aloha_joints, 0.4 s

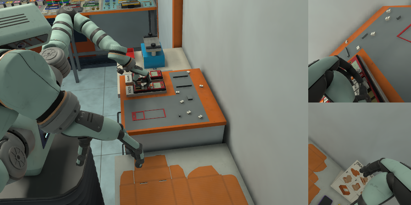R joints 27 116 28 102 149 -114 67, 364 -375 1307, 0 0 -100, 100 0 0, 81, tips 13 -10 103, 18 89 104, 3 90 105. L joints 100 114 -113 136 -140 47 -121, 395 374 955, 1 -9 -100, -99 -15 0, 3, tips 15 -27 91, 16 -47 92, 6 -37 57. Torso joints 240. Base. Camera 447 -695 1666, 0 80 -60, 100 -2 -4
[1.739, 1.995, -1.973, 2.370, -2.449, 0.823, -2.109, 0.03, 0.015, -0.027, 0.091, 0.016, -0.047, 0.092, 0.006, -0.037, 0.057, 0.472, 2.025, 0.486, 1.779, 2.607, -1.993, 1.165, 1.00, 0.013, -0.010, 0.103, 0.018, 0.089, 0.104, 0.003, 0.090, 0.105, 0.240, 0.000, 0.000, 0.000]

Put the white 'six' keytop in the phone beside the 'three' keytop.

[1.727, 1.983, -1.982, 2.367, -2.476, 0.811, -2.078, 0.00, 0.015, -0.030, 0.089, 0.016, -0.044, 0.091, 0.006, -0.037, 0.057, 0.472, 2.025, 0.486, 1.779, 2.607, -1.994, 1.165, 1.00, 0.013, -0.010, 0.103, 0.018, 0.089, 0.104, 0.003, 0.090, 0.105, 0.240, 0.000, 0.000, 0.000]
